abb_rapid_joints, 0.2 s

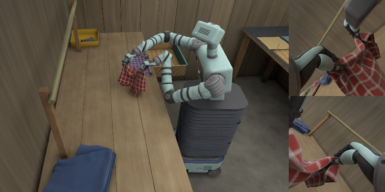R joints 78 63 -57 102 58 -31 47, 645 -92 998, 45 37 -81, 63 51 59, 0, tips 14 36 106, 18 44 106, 3 39 106. L joints 67 -5 -41 101 29 -162 124, 528 -24 995, 52 26 -81, -74 -34 -58, 0, tips 13 -31 106, 18 -43 106, 3 -43 106. Torso joints 170. Base. Camera 541 1262 1893, -3 -75 -66, -100 0 4
T_ROB_R: MoveAbsJ [78.2,62.8,-57.0,102.3,57.5,-30.9,46.5], vmax, fine, tool0;
T_ROB_R: g_MoveTo 0.0;
T_ROB_R: Set_thumb [13.5,35.5,105.6];
T_ROB_R: Set_index [18.4,43.9,106.0];
T_ROB_R: Set_middle [3.3,38.9,106.1];
T_ROB_L: MoveAbsJ [67.2,-5.0,-41.1,100.6,28.6,-162.1,124.0], vmax, fine, tool0;
T_ROB_L: g_MoveTo 0.0;
T_ROB_L: Set_thumb [13.2,-31.3,105.5];
T_ROB_L: Set_index [17.8,-42.8,105.7];
T_ROB_L: Set_middle [3.3,-42.6,106.4];
Set_torso [170.1];
Set_base [0.0,0.0,0.0];

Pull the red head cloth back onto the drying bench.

T_ROB_R: MoveAbsJ [77.1,62.0,-55.7,100.8,55.3,-32.7,49.0], vmax, fine, tool0;
T_ROB_R: Set_thumb [18.1,76.7,81.0];
T_ROB_R: Set_index [14.7,15.9,90.0];
T_ROB_R: Set_middle [4.9,25.4,97.0];
T_ROB_L: MoveAbsJ [69.1,0.5,-42.2,101.3,31.4,-155.9,122.1], vmax, fine, tool0;
T_ROB_L: Set_thumb [19.0,-71.9,80.7];
T_ROB_L: Set_index [14.6,-16.0,90.1];
T_ROB_L: Set_middle [4.5,-28.1,97.6];
Set_base [0.2,0.1,0.0];
